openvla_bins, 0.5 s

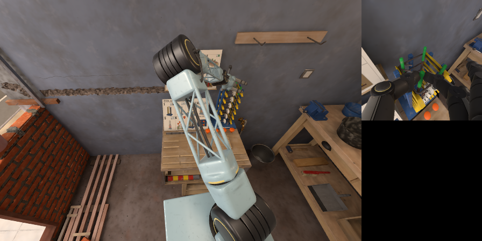R 367 -272 1058, 53 -10 85, 80 40 -45, 3, tips 0 -14 175, 30 100 175, 0 12 177, -30 95 176. Base. Camera 1078, 0 -67 -74

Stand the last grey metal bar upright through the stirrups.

127 130 130 128 128 128 0 128 128 128 128 128 128 128 128 128 128 128 128 128 128 128
